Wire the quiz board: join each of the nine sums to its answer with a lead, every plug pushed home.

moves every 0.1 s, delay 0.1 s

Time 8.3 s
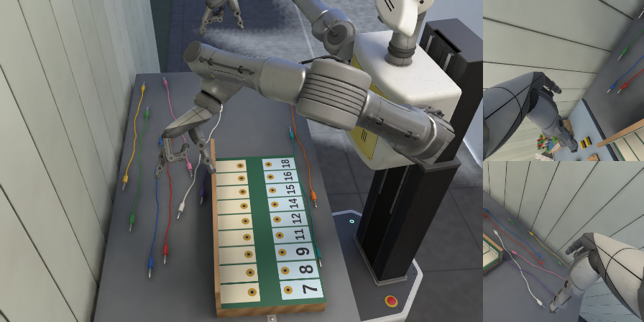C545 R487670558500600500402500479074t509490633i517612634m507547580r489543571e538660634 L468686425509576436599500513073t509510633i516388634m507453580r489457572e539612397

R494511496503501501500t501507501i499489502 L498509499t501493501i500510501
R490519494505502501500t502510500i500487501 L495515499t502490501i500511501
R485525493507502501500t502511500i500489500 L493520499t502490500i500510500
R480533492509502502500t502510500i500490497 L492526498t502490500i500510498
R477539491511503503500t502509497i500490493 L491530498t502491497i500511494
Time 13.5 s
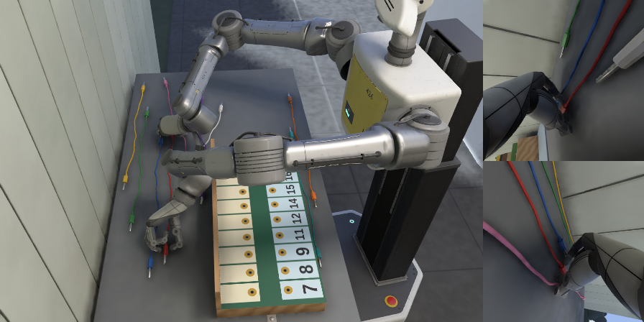C545 R441764546496577564400495500008t517533622i518567624m507547580r489543572e493687588 L448764423509576436599500513007t517466622i518432624m507453580r489457572e511664411

Rt501504500i501495500 Lt501495500
Ri501495500 L502501500i500505500
Rt500504501i500495500 Lt501495500i501505500
Rt500499501i501494500 Lt500499500i500502499
Rt500501499i500497498r500500499 Lt500497499i501504498m500500498r500500498
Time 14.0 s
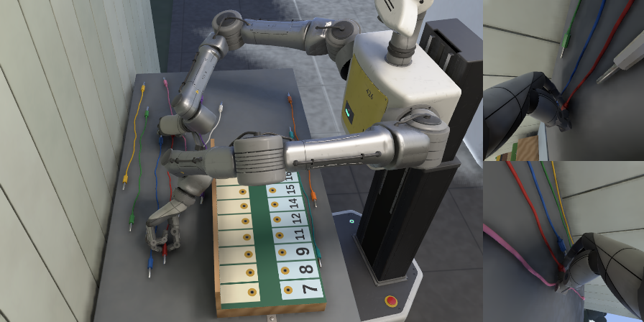C545 R441764546496577564400495500002t517537623i519564625m507547580r489543572e493687588 L448764423508576436599500513001t518461623i518434625m507453580r489457572e511664411

Rt500504498i501495497m500500497r500500497 Lt500496498i501505497m500500496r500500497
R502500500t501507497i501494496 L502500499t500495498i501507497r500500497
R502494498t501509497i502492496m500500496r500500497 L502495501501500500500t501492497i502509496m500500496r500500497
R501486496499500500500t501509497i502492496m500500497r500500497 L501487502502499501500t501491497m500500497r500500497
R501476493496501501500t500506499i501494498m500500497r500500497 L501479501504498503500t500494498i501506498m500500497r500500497
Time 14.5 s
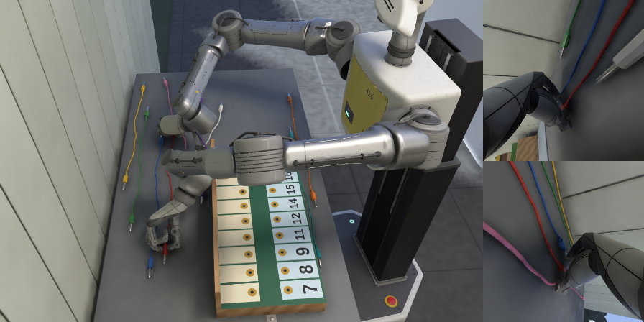C545 R441763545496577564400495500001t518538621i519562623m507547576r489543568e493686589 L448763424509577437599500513000t518460622i519436623m507453575r489456568e512662411

R501468489493501501500t500503500i500497499m500500497r500500497 L502474501508497504500t500497499i500503499m500500497r500499497
R500460485490502501500m500500497r500500497e501485505 L502472501511496505500t500497499m500500497r500499497
R498454482487503502500t500503499i500496498m500500497r500501497e502484508 L502471499513495506500
R498452480485503502500t500504498m500501497e502483507 L502472499515495507500t500496499m500499498r500499498
R498451481484503502500t500505498i501495498r500501498e502482506 L502472499515495508500i501504498
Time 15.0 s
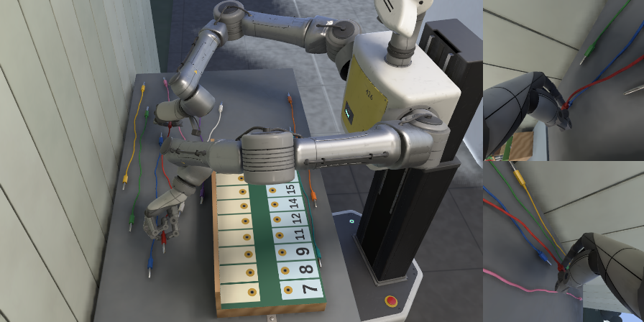C545 R440743537495587549400492504001t517537622i519563624m507547572r489544563e494676592 L448749425505588452598506520000t518460622i519435624m507453571r489455563e517651399

R498451484484502503500t500504498i501496498m500501498r500501498e504484508 L503473496515495508500t500496499
R498451487484502503500t500505499i501495498m500501498 L503474492515495507500
R497452487483503502500t500506498i501494497r500501499 L503474490515495507500i500504499
R496455485483503502500t500507498i501493497r500501499 L503475489515494507500
R495462479483503503500t500506498i501494497m500500499 L504476490515494507500
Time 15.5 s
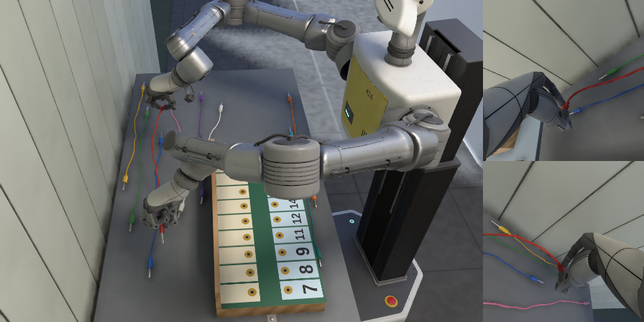C545 R438718528493598520401490512002t518537622i519562624m507549569r489546561e497667597 L449735423495598479594512532001t518460622i518435624m507452570r489455562e528644384

R494470473482503503500t500503499i500497499 L504476491516495507500
R493480465482503503500t500504499i501496499m500500501r500500501 L503476492515495508500
R493488459483503503500t500504499 L503476494515495508500
R492495455483502503500t500505498i501495497 L503475496515495507500t500496498
R492498454483502503500t500506498i501494497m500500499 L503475496515495507500t500496498
